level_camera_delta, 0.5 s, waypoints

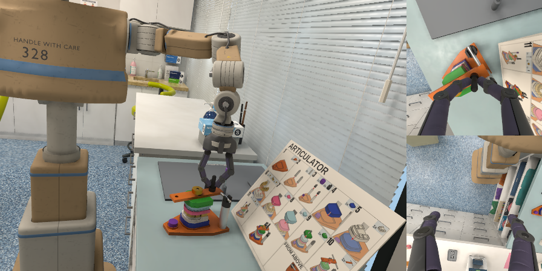R -553 85 677, 0 100 0, 94 0 33, 126, tips 0 -74 146, 0 74 147. L 86 374 756, 0 100 0, 100 0 2, 10, tips 0 14 147, 0 -12 147. Base. Camera 509, 5 30 95, 99 -15 0

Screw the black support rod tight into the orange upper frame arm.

R500500500 L500506500500525500490t500478489i500528484 B500500500
